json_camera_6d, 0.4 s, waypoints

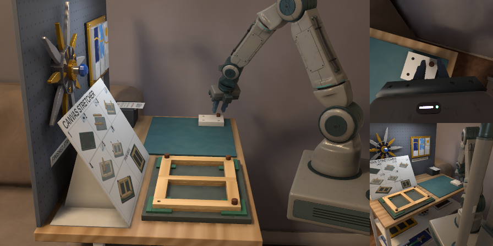R 137 -56 1749, -17 66 73, 95 -10 31, 28. Camera 1386, 2 -94 -33
{"arm": {"position": [0.137, -0.056, 1.749], "rotation": [-0.275, -0.747, 0.605, 0.945, -0.096, 0.311], "gripper": 0.028}}

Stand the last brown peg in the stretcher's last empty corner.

{"arm": {"position": [0.136, -0.045, 1.753], "rotation": [-0.285, -0.747, 0.600, 0.942, -0.101, 0.321], "gripper": 0.028}}
